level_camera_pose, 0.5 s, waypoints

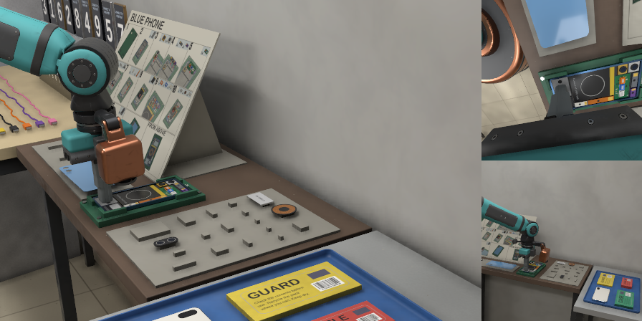R -260 474 1177, 0 100 0, 88 0 48, 0. Camera 504, -2 34 94, 100 6 0
R435618544500600500588500548000

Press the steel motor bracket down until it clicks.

hold
